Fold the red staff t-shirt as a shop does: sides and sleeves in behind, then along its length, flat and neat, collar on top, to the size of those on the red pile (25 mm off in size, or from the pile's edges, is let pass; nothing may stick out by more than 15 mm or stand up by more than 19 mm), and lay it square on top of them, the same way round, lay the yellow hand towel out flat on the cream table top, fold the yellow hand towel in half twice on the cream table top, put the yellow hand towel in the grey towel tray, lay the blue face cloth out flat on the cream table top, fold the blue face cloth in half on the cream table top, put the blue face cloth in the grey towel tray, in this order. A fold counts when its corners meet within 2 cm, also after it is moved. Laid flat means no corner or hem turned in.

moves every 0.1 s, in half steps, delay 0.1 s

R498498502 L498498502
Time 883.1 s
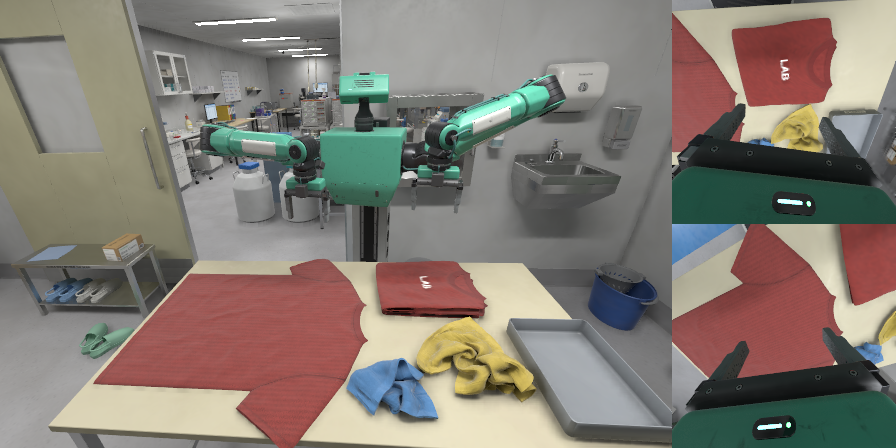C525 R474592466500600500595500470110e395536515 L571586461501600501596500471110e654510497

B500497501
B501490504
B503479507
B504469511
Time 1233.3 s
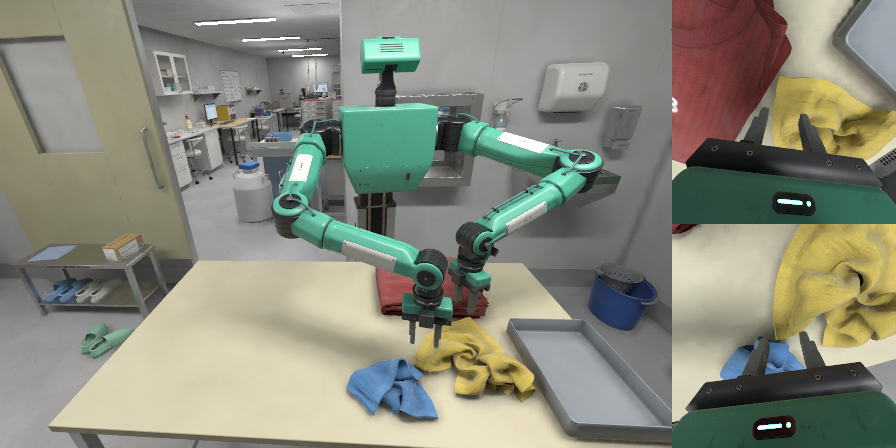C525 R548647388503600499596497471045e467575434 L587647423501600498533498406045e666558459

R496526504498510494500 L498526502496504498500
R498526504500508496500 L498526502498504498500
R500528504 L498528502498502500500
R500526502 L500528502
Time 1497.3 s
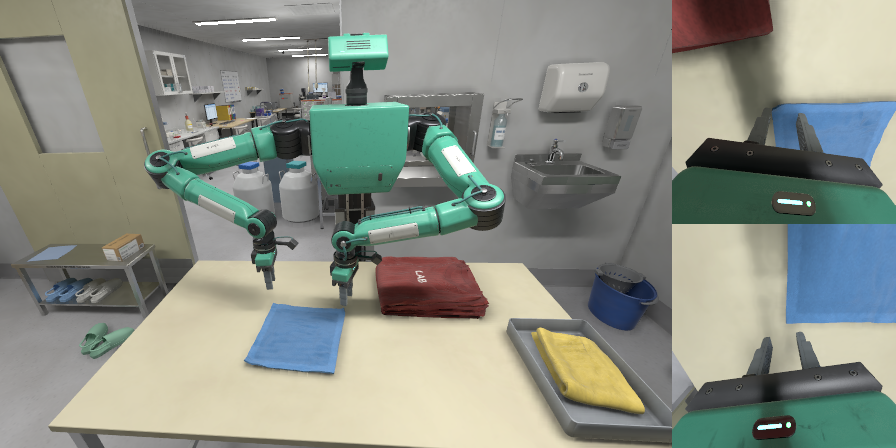C525 R440643452500600500503500400036e362553487 L503648436500600500466500406038e593572433

L502494496500498500503
hold
hold
hold
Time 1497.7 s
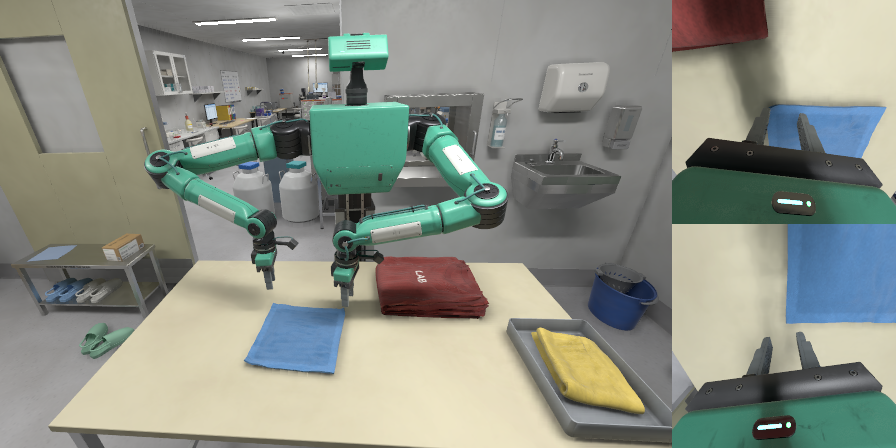C525 R440643452500600500503500400036e362553487 L504646434501600500469500405041e594571433

hold
L502500504500500500483
L500502508500502500467
L496506512
L493510516500504502494
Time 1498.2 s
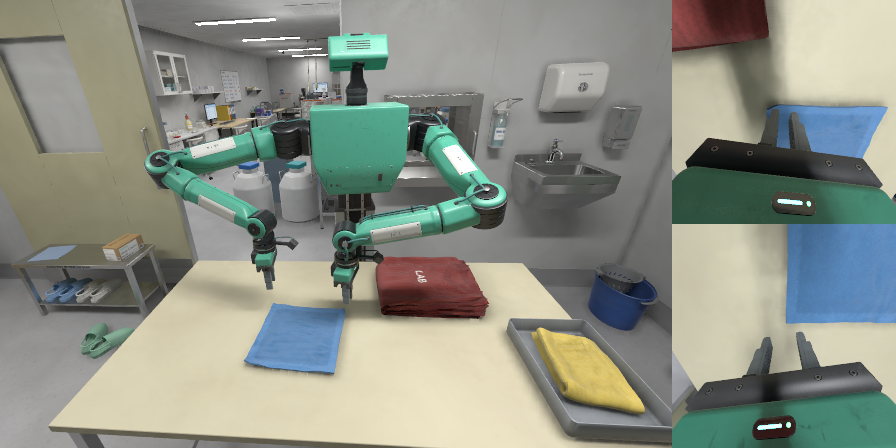C525 R440643452500600500503500400036e362553487 L503647435501600500468500405006e593571433

L491512518500506502500
L491514520498506500500
L493518520498506500500
L495520520500506500500e488508502
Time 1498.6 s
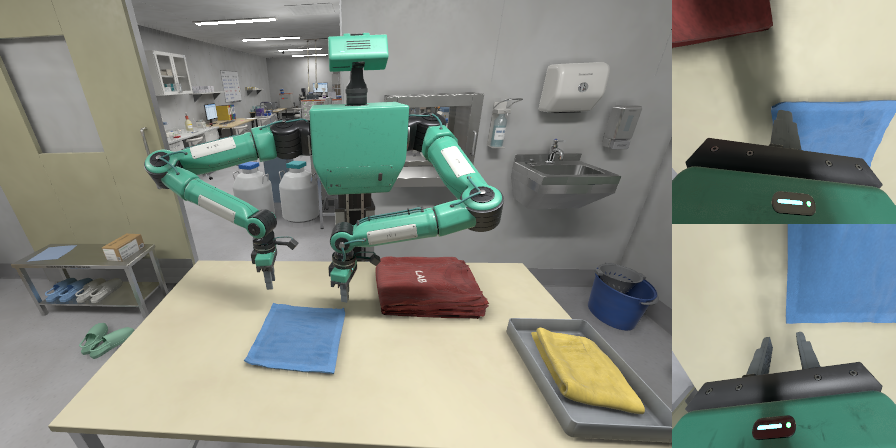C525 R440643452500600500503500400036e362553487 L502650438500600500465500406000e592573433

L495522518500506500500e488508502
L495522514500506500500
L500524512500506500500
L502524510500504502500
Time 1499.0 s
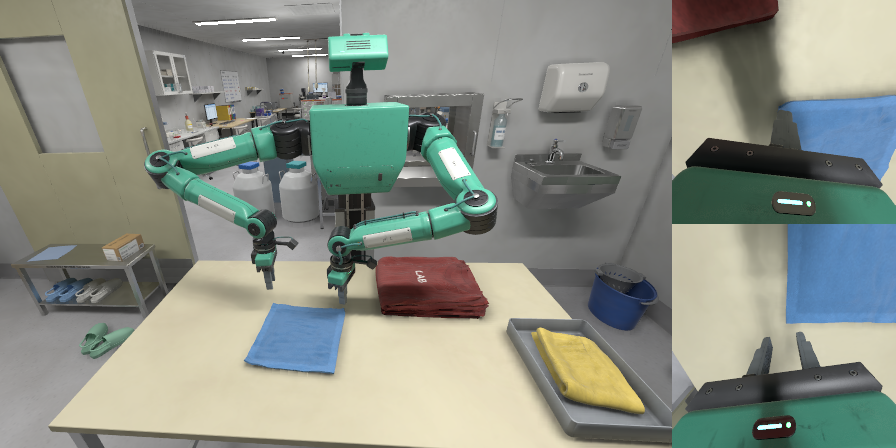C525 R440643452500600500503500400036e362553487 L500655441500600500461500408000e589575434

L504526506
L506526504
L506522506
L508518506
